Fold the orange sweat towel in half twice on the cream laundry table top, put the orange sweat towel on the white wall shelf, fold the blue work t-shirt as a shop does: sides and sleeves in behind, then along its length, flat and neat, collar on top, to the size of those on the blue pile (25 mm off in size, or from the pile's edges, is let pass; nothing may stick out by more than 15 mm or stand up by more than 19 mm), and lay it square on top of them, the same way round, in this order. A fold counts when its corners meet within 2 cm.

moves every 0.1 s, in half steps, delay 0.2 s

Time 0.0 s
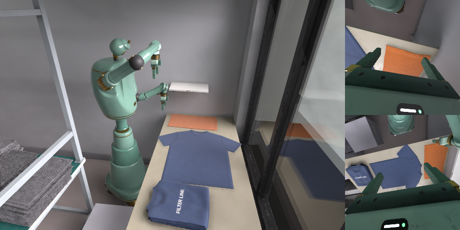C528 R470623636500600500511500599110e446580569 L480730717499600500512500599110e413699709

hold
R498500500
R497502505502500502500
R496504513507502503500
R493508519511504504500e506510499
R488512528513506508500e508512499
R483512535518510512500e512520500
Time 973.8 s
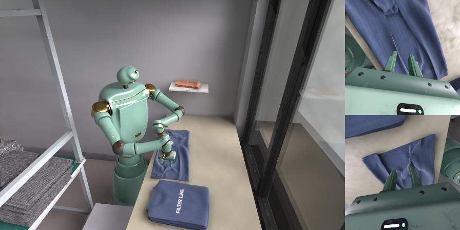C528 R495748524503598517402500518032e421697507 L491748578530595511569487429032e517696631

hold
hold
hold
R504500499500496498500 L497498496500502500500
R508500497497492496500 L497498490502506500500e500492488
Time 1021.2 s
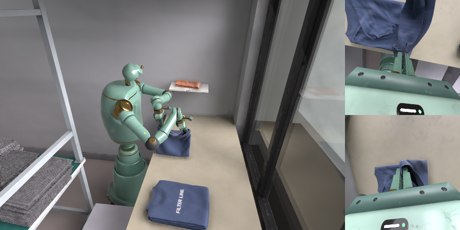C528 R532719589541587527500530405005e470697519 L483713595521598500485504401006e491674664

R505512538498500502500 L500514542501492504500
R506514542498502502500 L501516548501490504500
R506514544498502502500 L501518550501490504500
R506514544498500502500 L501518548501492504500e503520546
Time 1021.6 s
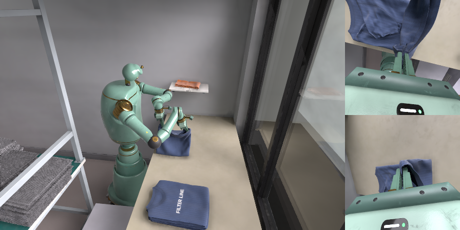C528 R533722597539588526498529404005e475698526 L484716604518598502490503401006e493675672

R506514544498500502500 L501518548501492504500
R506514542498500502500 L501518548500490502500
R505512538 L500516544500490502500
R505510534498500500500 L499514536501492504500
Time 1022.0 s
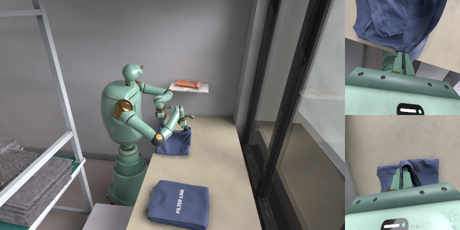C528 R535725606537590525498527404005e479699534 L484720615516599502497503400006e493679683

R504506526 L500510526
R503504518 L501506518500498502500
R499502508500500502500 L499504510
L499500504502498500500
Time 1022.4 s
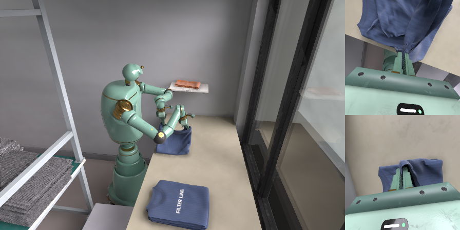C528 R536727612537590524497526404005e481700540 L484723621513599503501503400006e492680689

R498498500500500500500
hold
hold
hold
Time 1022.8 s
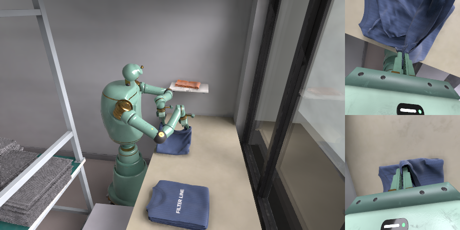C528 R536727612536590524497526404005e481699540 L484723622514599504502504400006e493680690

R499500496 L497500496 B500500501
R497500492500502500500 L497500494500502500500 B501500503
R496498488 L497498492 B501500506
R496500486500504500500 L497498492498504500500 B501500508
R493500483500504500500 L495500491 B502500509
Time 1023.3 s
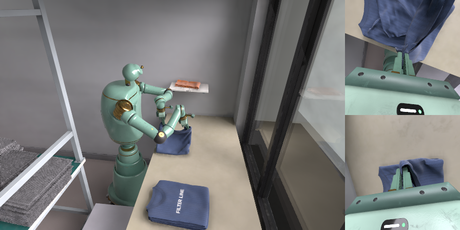C528 R536727612536590524497526404005e482699539 L484723621513599504502504400006e492680689

R491498479500504500500 L494500487500504500500e498508486 B502500511
R492498475500506500500 L494500485500506500500e497508482 B503500513
R492500473500506500500 L491498483500506500500e499504482 B503501515
R490500471500506500500 L493498483500506500500 B503501516
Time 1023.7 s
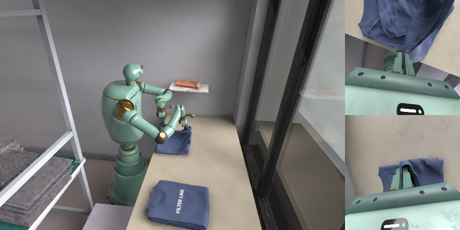C528 R536727612536590524497527404005e484699538 L484723621513599503501503400006e491681690

R487498468498506500500e486506476 L491500481500506500500 B503500517
R489498463500508500500e486504474 L491500477500508500500 B504500519
R488500461500508500500 L490500475500508500500 B504500521
R488500461500508500500 L491498477500508500500 B504501521
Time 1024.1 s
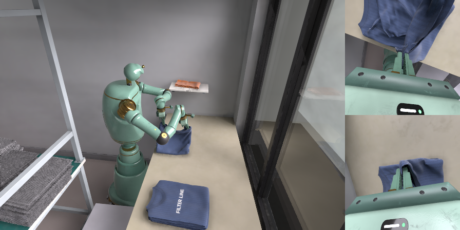C528 R536727612537590524497527404005e487700537 L484723621513599503501503400006e489682690

R486500460500508500500 L488498475500508498500 B505501522
R484498460500510500500 L488498473500510498500 B505500523
R486500458498510500500 L490500473500510500500 B504500524
R485500456498508500500 L488500471500510500500 B504501524
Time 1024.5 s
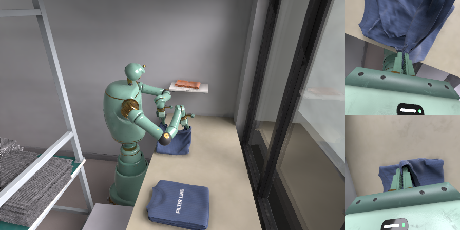C528 R536727613537590524497527404005e491699535 L484723622514599503502503400006e487682690

R483498456500508502500 L486498474498508500500 B505501524
R486498458500510502500 L488498473498508500500 B505500524
R487500455500510500500 L490500473500510500500 B505500524
R485500456500510500500 L490500473500510500500e498510472 B505501523
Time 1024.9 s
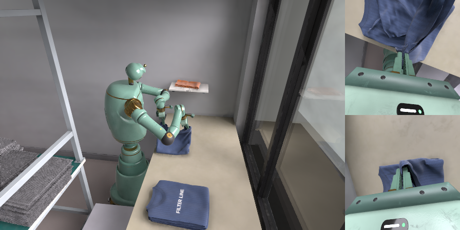C528 R536727613536590524497526404005e496697533 L484723622514599503502503400006e484682691

R486500458500508500500 L488500473500508500500e498510472 B504501523
R486500462498508500500 L488500475500508500500 B504500523
R486500462498508500500 L490498475500508500500 B504500521
R488500461500508500500 L493498477500508500500 B504500520
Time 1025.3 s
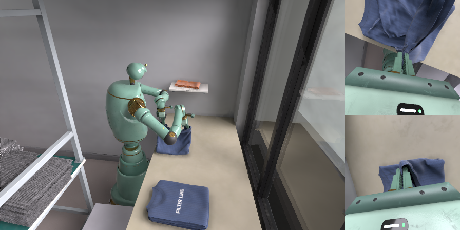C528 R536727613536590524498526404005e500695532 L484723622514599503502503400006e481684691

R489498465500508500500 L491500479500508500500 B504501519
R489498467500508500500 L489500479500508500500 B504501518
R490498471500506500500 L491498483500506500500 B503500517
R492500473500506500500 L493498483500506500500 B503500515
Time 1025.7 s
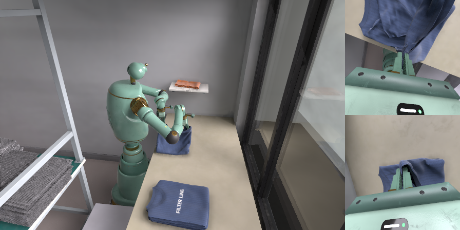C528 R536727613537590524497526404005e503693530 L484723622513599504502503400006e479684691

R492500475 L493500483 B503500513
R493500479498504500500 L494500489500504500500 B502500511
R493500483 L495500491 B502500510
R494500487500502500500 L495498491498504500500 B502500508
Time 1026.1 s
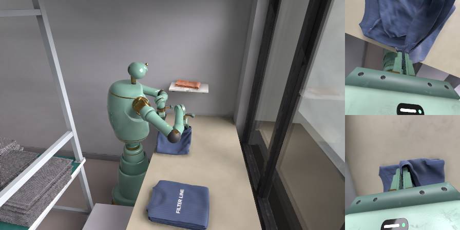C528 R536727613536590524498526404005e506690530 L485723622513599504502504400006e478684691

R497500490500502500500 L497498492 B501500506
R497498494500502500500
R497498496
hold
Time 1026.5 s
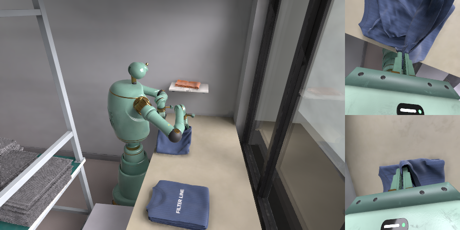C528 R536727614536590524498526403005e507689530 L485723622513599503502503400006e477684691

hold
hold
hold
hold
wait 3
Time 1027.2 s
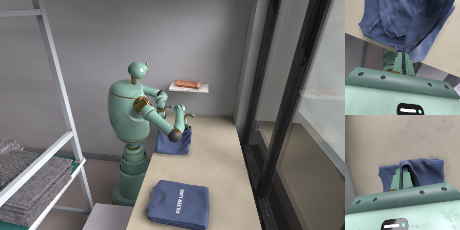C528 R536727613536590524498526403005e506689529 L485723622513599503502503400006e477684691

R499502506 L499502506
R500504512 L500506514500498498500
R501508520498502500500 L501510522498496498500
R502512528496502501500 L502512528498496498500
R503516534 L503516536498496498500
R503516536496500499500 L503518538497494496500
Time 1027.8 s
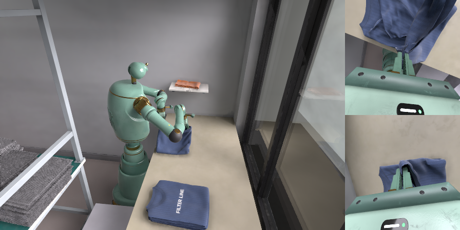C528 R536729616536590523497525403005e509692534 L485725626514599502504502400006e476686696

R503518538496502499500 L503520538497494496500
R502518538496502501500 L504522540497494496500e479532539
R503518536 L504522540497494496500e475536538
R503520536498502500500 L503522538498494498500
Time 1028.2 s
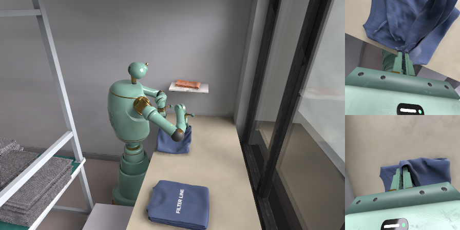C528 R537733624537591519496522403005e512697544 L486729634516599501508499400006e472692705

R503522536496502499500 L503524536498494498500
R503522536494502499500 L503526536496494499500
R503520534494502501500 L503526536496494499500
R503522534494502501500 L503526536496494499500
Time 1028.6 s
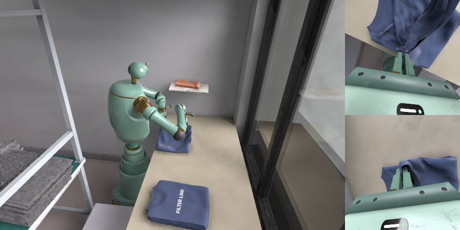C528 R538738632537592516495519402005e514701554 L487734642518598499513497401006e466699713

R503522534494502499500 L503526534496494499500
R503524532494502499500 L503528534494494499500
R502522528496502501500 L502526530496496499500e457536522
R501518524496502501500 L501522524496496499500
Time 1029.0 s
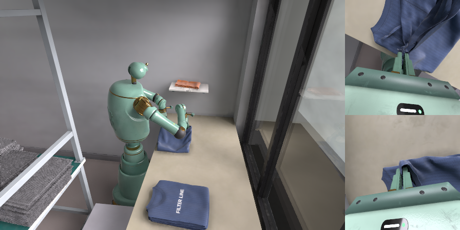C528 R539743640537592511493514401005e516704563 L488740650519598496517493402006e458707720

R501514518 L503516518
R502510514498502500500 L502512514498496500500
hold
hold
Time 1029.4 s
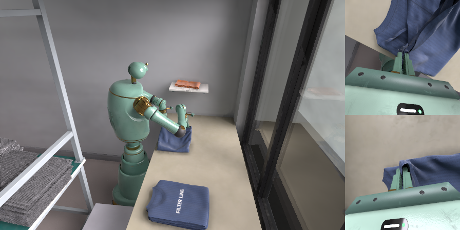C528 R540747645536593508492512401005e515706569 L488745655519598494520490402006e452711723

L498500500
hold
hold
hold
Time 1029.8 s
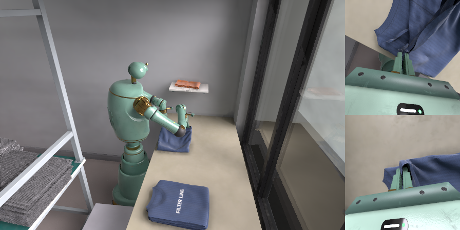C528 R540747645536593507491511401005e515705569 L488745655519598494521490403006e451711723

hold
R498502502 L500502502
R499506508498500500500 L501504506498500500500
R500510512496500501500 L502510512496498501500
R500512514496502499500 L500514516496496499500
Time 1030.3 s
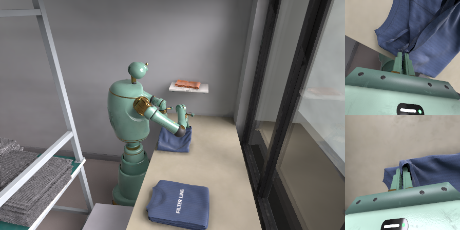C528 R540748646536593507491511401005e515706570 L489746656519598493521489403006e450712724

R501514518496502499500 L501518518496496501500
R501516520494502501500 L503520518496496501500
R503518518494502501500 L503520520496494501500
R503520518494502499500 L503522520494494501500
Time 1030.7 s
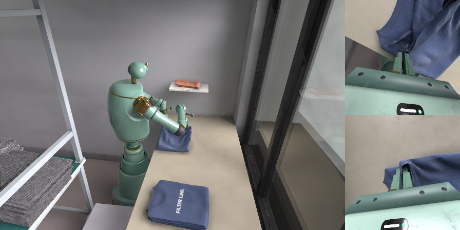C528 R540751650536593503490507401005e515707576 L489750660519598491523487404006e445715726

R501520518494502499500 L503522518494494501500
R498520516494502501500 L500524516494494501500
R500520514492502501500 L502524516494496501500
R500522514492504499500 L502524516492496501500
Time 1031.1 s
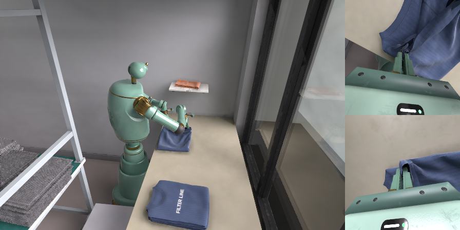C528 R541756653536593498488502401005e514708583 L490755664518598487528483406006e439717729

R500522514492504499500 L502524514490496499500
R500522512492504499500 L500524512490496499500e468516505
R499518510492504499500 L502522512492498501500
R499516508492502499500 L501520510494498501500
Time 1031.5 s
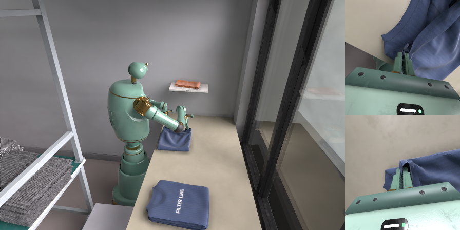C528 R541761656536593490485495401005e513709590 L490760667518597481530477408006e433720730

R501512506 L501514506496498501500
R499508504498502500500 L501510504496498501500
R498504502
hold
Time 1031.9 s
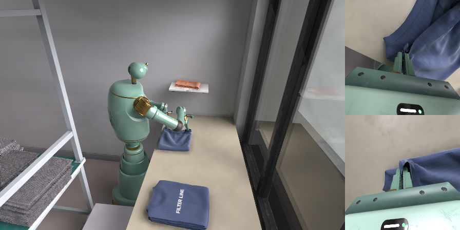C528 R541764658536592486484491402005e512709594 L491764668517596478532474409006e430721731

hold
hold
R500500500500500500506 L498500500500500500505
R500500502500500500507 L498500502500500500506
R501500504 L499500504
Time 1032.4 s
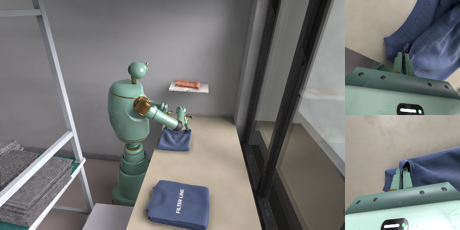C528 R541764658535592486484491402010e511709594 L491764668517596478532473409008e430721731

R500500502500500500506 L498500502500500500507
R500500502 L498502502
R500500502
L500500502
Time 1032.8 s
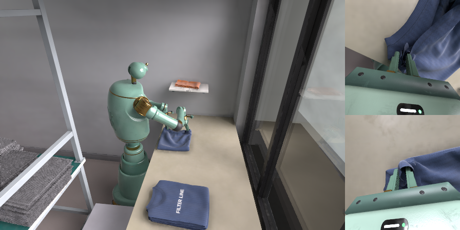C528 R541764659535592486484491402018e511709595 L490764669517596478532473409019e429721732

R498500500
hold
hold
R501498504500500500503 L498500502
R501498508500500500506 L497498507500500500506
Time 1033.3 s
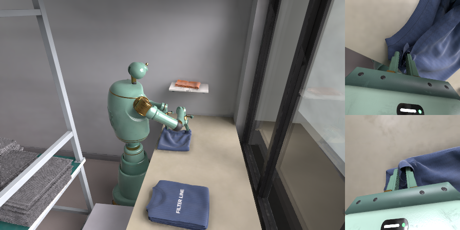C528 R541765659535592486484491402019e511709595 L491765669517596478532473409019e429721732

R502498514 L497496510
R501498520502498500504 L498496512500500500504
R501496524504498499500 L498494512
R502494526506498499500 L496490515502500500500
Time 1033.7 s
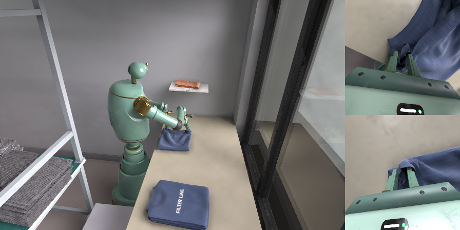C528 R541764662535592486484491402028e511708598 L490764671517596478532473409029e428720733

R502488528506498499500 L496486515504500501500
R502484526506498499505 L496484513506500501505
R503482520508498499500 L497480510506498501500
R502480516508498499500 L499480508507498503500
